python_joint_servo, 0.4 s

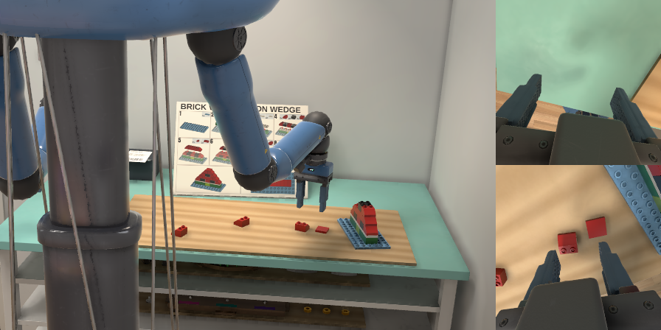R joints 34 23 81 0 -104 -8, 488 -488 84, -1 0 -100, -43 -90 1, 53. L joints -3 14 99 0 -113 3, 508 194 112, 0 0 -100, 0 -100 0, 94. Torso joints 725. Base. Camera -1262 -209 767, 95 -5 -31, -4 -100 4
right.servo_j([0.586, 0.395, 1.414, -0.006, -1.814, -0.143])
right.gripper.move(0.053)
left.servo_j([-0.051, 0.239, 1.734, -0.001, -1.974, 0.050])
left.gripper.move(0.094)
torso.move(0.725)
base.move(0.000, 0.000, 0.000)

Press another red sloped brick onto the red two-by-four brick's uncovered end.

right.servo_j([0.551, 0.363, 1.406, 0.002, -1.772, -0.036])
